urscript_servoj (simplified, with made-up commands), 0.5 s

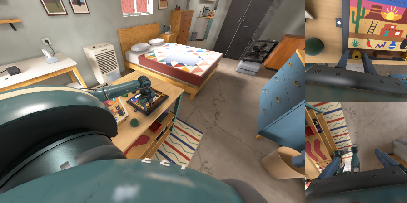R joints 113 58 -94 123 -71 97 -114, 356 -216 319, 0 0 -100, 0 -100 0, 110. L joints 26 58 -33 97 -120 86 106, 446 384 57, 10 0 -100, 99 -12 10, 40. Torso joints 421. Base. Head 39 44. Camera 93 52 573, 56 46 -69, 64 -77 0
right: servoj([1.9744, 1.0065, -1.6344, 2.1486, -1.2378, 1.6847, -1.9871])
right: rq_move(0)
left: servoj([0.4622, 1.0126, -0.5764, 1.6931, -2.1003, 1.4986, 1.8533])
left: rq_move(162)
set_torso([0.421])
set_base([0.000, 0.000, 0.0000])
set_head([0.6892, 0.7663])

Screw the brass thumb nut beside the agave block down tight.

left: servoj([0.5144, 0.9460, -0.5676, 1.6091, -2.0965, 1.6186, 2.0949])
set_base([0.000, 0.000, 0.0001])
